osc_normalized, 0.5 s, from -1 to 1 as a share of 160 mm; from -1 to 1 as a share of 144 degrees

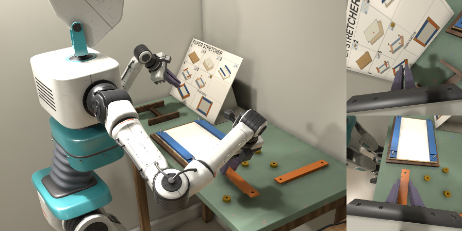R 362 -374 48, 9 50 -86, 98 -18 0, 29. L 576 214 122, 68 10 -72, -55 -57 -61, 6. Base. Camera -365 -1206 771, 49 76 -43, 82 -56 -7

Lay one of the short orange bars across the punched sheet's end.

[0.225, 0.279, 0.190, -0.002, -0.001, -0.205, 0.99, 0.000, 0.000, 0.000, 0.000, 0.000, 0.000, 0.87, 0.000, 0.000, 0.000]
